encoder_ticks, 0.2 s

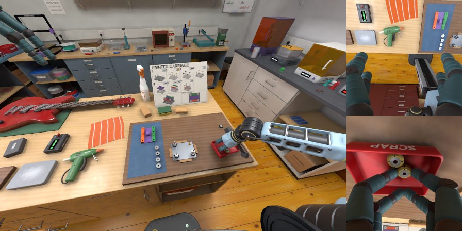R joints 98 87 -122 126 -115 55 123, 407 -325 903, 29 7 -96, -23 97 0, 18, tips 18 -17 131, 19 18 131, -19 6 127, -19 -8 128. L joints 153 29 -139 59 -42 111 -75, 476 303 1351, 0 0 -100, 0 -100 0, 112, tips 19 66 131, 19 -66 131, -19 -66 131, -19 66 131. Torso joints 746. Base. Head -10 45. Camera 133 -14 1448, 69 -12 -71, -17 -98 0
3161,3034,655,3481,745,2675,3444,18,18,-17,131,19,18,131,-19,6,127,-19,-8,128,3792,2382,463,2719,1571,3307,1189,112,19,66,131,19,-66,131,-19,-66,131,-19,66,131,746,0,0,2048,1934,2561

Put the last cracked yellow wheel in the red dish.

3164,3037,658,3484,747,2680,3442,15,18,-18,131,19,18,132,-19,7,127,-19,-7,128,3791,2382,463,2718,1571,3308,1189,112,19,66,131,19,-66,131,-19,-66,131,-19,66,131,746,0,0,2048,1934,2561
